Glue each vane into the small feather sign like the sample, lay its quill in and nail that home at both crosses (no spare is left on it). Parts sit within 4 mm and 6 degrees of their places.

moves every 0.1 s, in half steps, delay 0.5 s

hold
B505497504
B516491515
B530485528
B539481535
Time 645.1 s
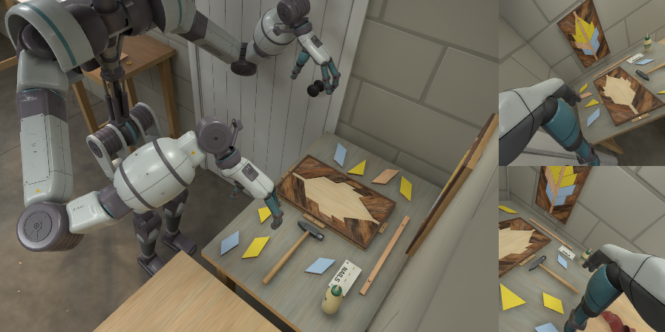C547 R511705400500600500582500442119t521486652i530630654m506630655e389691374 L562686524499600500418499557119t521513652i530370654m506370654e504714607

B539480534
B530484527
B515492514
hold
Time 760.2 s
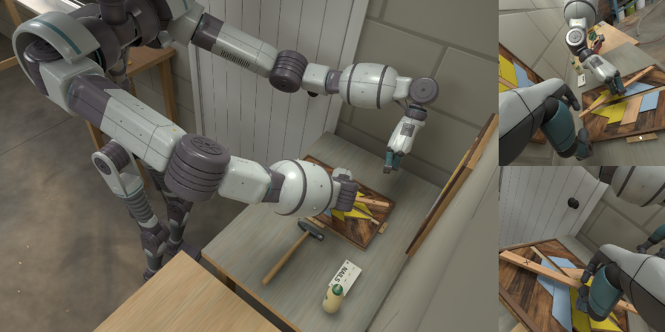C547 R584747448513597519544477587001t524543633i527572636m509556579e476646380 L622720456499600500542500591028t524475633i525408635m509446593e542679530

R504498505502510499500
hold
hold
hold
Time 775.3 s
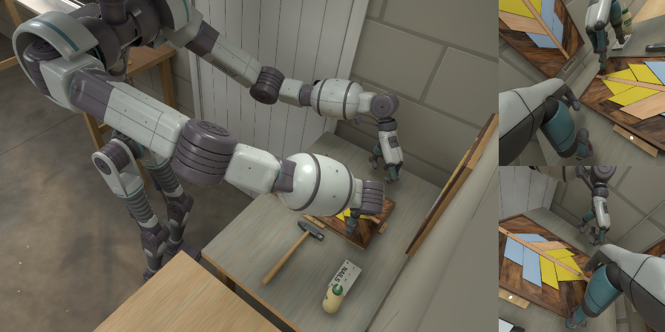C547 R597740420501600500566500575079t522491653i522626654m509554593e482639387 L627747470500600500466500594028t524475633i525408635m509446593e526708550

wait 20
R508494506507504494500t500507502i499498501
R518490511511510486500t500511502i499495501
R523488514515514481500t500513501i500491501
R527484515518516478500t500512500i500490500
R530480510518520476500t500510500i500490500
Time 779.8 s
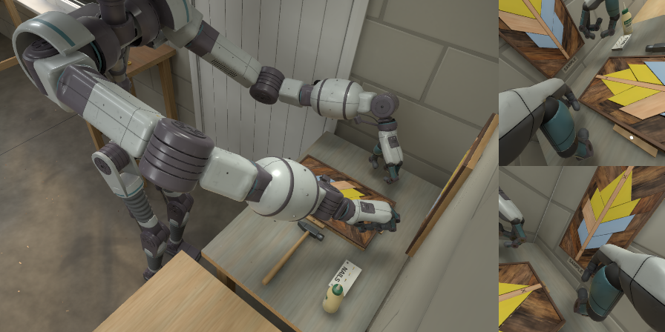C547 R602733400537593501592463484008t524536633i526576635m509554593e470625372 L627747470500600500466500594028t524475633i525408635m509446593e526708550

R500550452498510509500t500502500i500501500m500501500e483580478
R515554452497508503500i500502501m500500501e484590482
R522534462497504497500e488570489
R515514481e493538496
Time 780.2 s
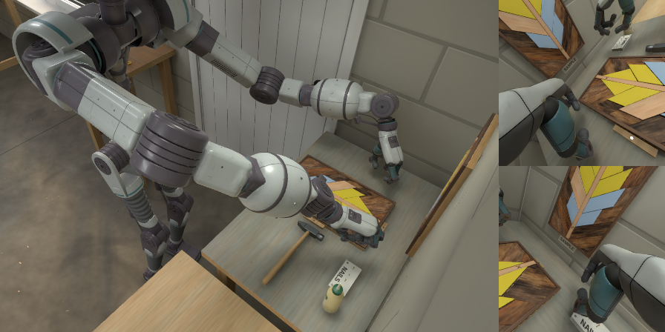C547 R587739392520598497592480466005t524539633i527575635m509554593e467621370 L627748470499600500466500594028t524475633i525408635m509446593e526708550

R503506497e498516499
Re500504500
hold
hold
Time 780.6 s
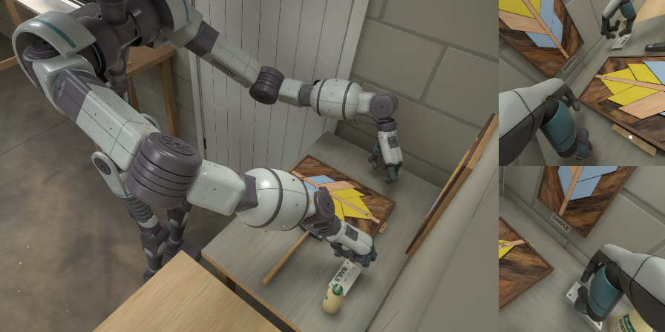C547 R587749383513599494590486459003t524541633i527575635m509554593e464637366 L627748470500600500466500594028t524475633i525408635m509446593e526708550

hold
R502502499
hold
R500500500
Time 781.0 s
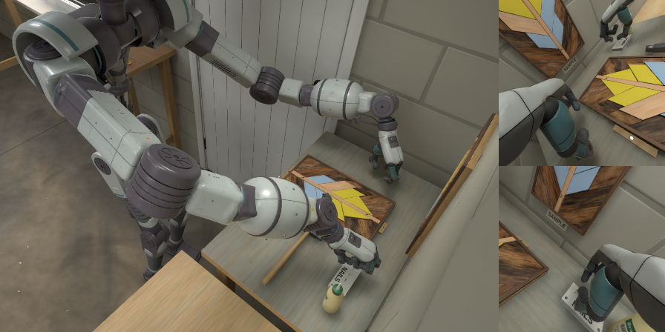C547 R588750381514599494590484459003t524541633i527575635m509554593e464639366 L627747470500600500466500594028t524475633i525408635m509446593e526708550

hold
hold
hold
Re493514496
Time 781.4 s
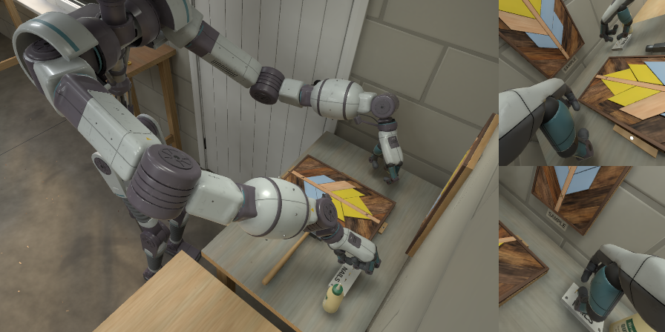C547 R588750381514599494590484460003t524541633i527575635m509554593e464639366 L627747470500600500466500594028t524475633i525408635m509446593e526708550

Re481538487
Re472556483
Re470562484
R502498499e471562486
Re472564490
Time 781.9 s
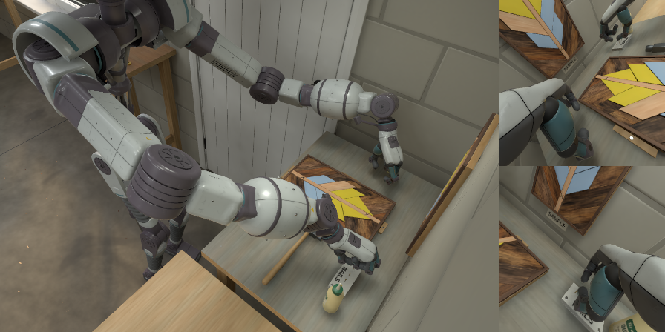C547 R588750381514599494590484460003t524541633i527575635m509554593e463640366 L627747470500600500466500594028t524475633i525408635m509446593e526708550

Re472566496
Re473564500
Re474564504
Re476568505
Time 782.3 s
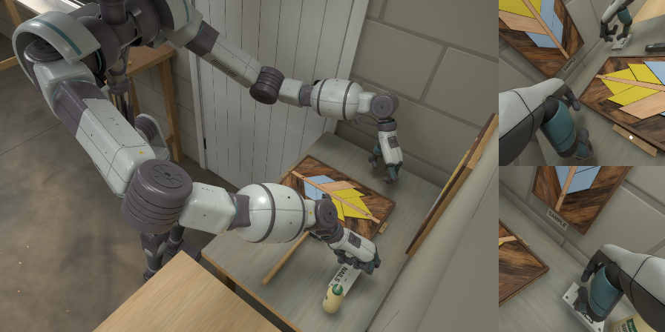C547 R588750381514599494590484459003t524541633i527575635m509554593e457652362 L627747470500600500466500594028t524475633i525408635m509446593e526708550

Re478566509
Re479564513
Re480564518
Re483566522
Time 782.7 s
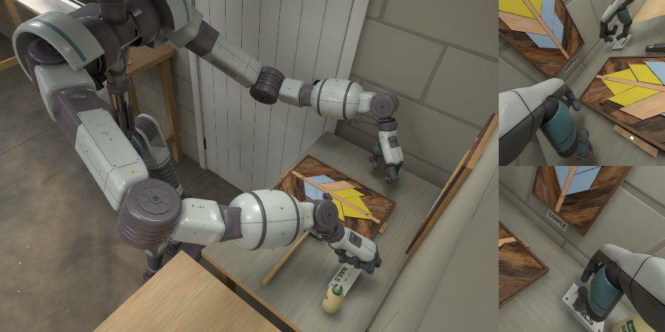C547 R589750381514599494590484459003t524541633i527575635m509554593e451665362 L627747470500600500466500594028t524475633i525408635m509446593e526708550

R501502502e484564524
Re487562527
Re487562533
Re490562536
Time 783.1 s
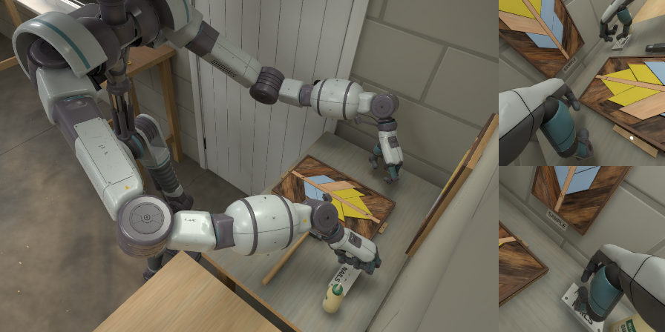C547 R588750381514599494590485459003t524541633i527575635m509554593e447679364 L627747470500600500466500594028t524475633i525408635m509446593e526708550

Re491560540
R500502500e494558542
Re496546537
hold
